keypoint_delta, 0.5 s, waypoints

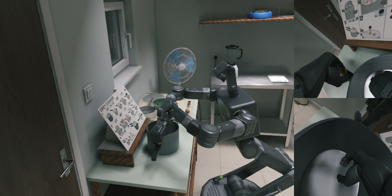R 34 890 1324, 7 99 12, -48 14 -87, 32, tips 15 23 124, 24 70 125, 7 70 125, -10 41 66, -21 39 60. L 6 779 1202, 0 100 0, 75 0 66, 8, tips 16 -29 124, 16 -61 124, 6 -44 72, -10 -40 64, -21 -39 58. Base. Camera 911, -3 38 92, 100 7 0

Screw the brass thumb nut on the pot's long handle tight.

R501522501508494515504501509t500500500i502507502r500500500l500500500 L499501500498499478502499523t500482494i502516495m500500494r500500495l500499496 B500500500
